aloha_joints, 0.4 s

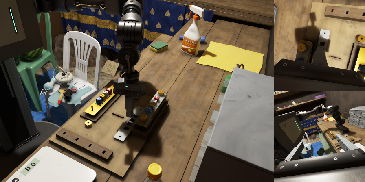R joints 32 61 11 127 -65 51 -98, 364 -262 331, -4 98 -20, 100 3 -2, 110. L joints 92 34 -96 91 -61 -4 -113, 635 189 74, 30 -28 -91, -94 -23 -24, 0. Torso joints 622. Camera 1031 -273 655, -49 62 -61, 76 65 5
[1.613, 0.599, -1.682, 1.586, -1.071, -0.064, -1.966, 0.00, 0.559, 1.060, 0.197, 2.209, -1.136, 0.892, -1.702, 1.00, 0.622]

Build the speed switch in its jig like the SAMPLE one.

[1.563, 0.600, -1.694, 1.578, -1.028, -0.104, -1.988, 0.00, 0.558, 1.060, 0.198, 2.209, -1.136, 0.893, -1.702, 1.00, 0.622]
